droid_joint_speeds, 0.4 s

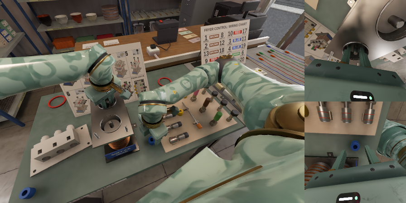R joints 79 45 -92 137 -147 109 144, 320 -152 60, 0 0 -100, -100 -6 0, 57. L joints 109 -2 -104 83 -123 96 -106, 504 -54 150, 25 8 -97, -31 95 0, 25. Torso joints 292. Base. Camera 149 -42 517, 54 -35 -76, -54 -84 0

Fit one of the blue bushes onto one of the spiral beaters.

[0.00, 0.00, 0.00, 0.00, 0.00, 0.00, 0.00, 0.48, 0.04, 0.00, 0.02, 0.01, 0.03, 0.03, -0.02, 0.77, 0.000, 0.000, 0.000, 0.000]
